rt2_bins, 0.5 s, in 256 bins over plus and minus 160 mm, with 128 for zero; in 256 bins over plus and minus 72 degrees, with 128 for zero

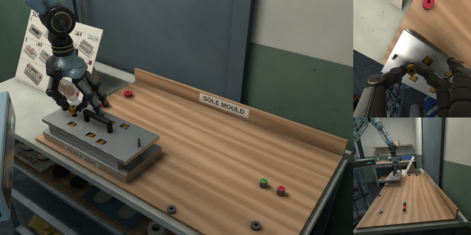R 317 402 128, 0 0 -100, 91 -42 0, 20, tips 0 -24 175, 30 95 177, 0 20 177, -30 95 176. Base. Camera 314 -640 729, 26 79 -55, 95 -32 0

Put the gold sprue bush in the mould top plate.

0 128 129 125 126 125 128 245 128 128 128 128 128 128 128 128 128 128 128 128 128 128 128
